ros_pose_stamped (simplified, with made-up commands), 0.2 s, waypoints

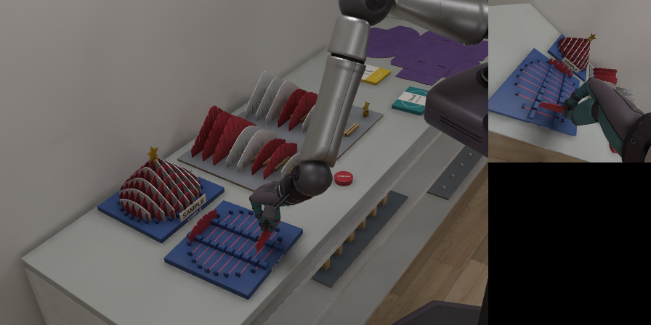R 240 519 98, 11 -6 -99, 95 30 8, 0, tips 15 38 125, 24 49 125, 6 54 125, -10 41 61, -21 40 55. Base. Camera -657 1034 997, 73 -38 -57, -51 -86 -7
pose: {position: {x: 0.2398, y: 0.5194, z: 0.0981}, orientation: {x: 0.592, y: 0.804, z: 0.009, w: 0.060}}
gripper: {position: 0.0000}
thumb: {thumb_x: 0.0147, thumb_y: 0.0378, thumb_z: 0.1248}
index: {index_x: 0.0238, index_y: 0.0491, index_z: 0.1253}
middle: {middle_x: 0.0061, middle_y: 0.0537, middle_z: 0.1250}
ring: {ring_x: -0.0099, ring_y: 0.0411, ring_z: 0.0609}
little: {little_x: -0.0210, little_y: 0.0403, little_z: 0.0552}
base: {forward: 0.0000, left: 0.0000, turn_left: 0.000}

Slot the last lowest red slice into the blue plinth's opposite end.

pose: {position: {x: 0.2326, y: 0.5294, z: 0.0832}, orientation: {x: 0.592, y: 0.804, z: 0.010, w: 0.058}}
thumb: {thumb_x: 0.0171, thumb_y: 0.0446, thumb_z: 0.1228}
index: {index_x: 0.0233, index_y: 0.0497, index_z: 0.1248}
middle: {middle_x: 0.0059, middle_y: 0.0517, middle_z: 0.1254}
ring: {ring_x: -0.0100, ring_y: 0.0404, ring_z: 0.0612}
little: {little_x: -0.0206, little_y: 0.0403, little_z: 0.0551}
base: {forward: -0.0003, left: 0.0003, turn_left: 0.000}
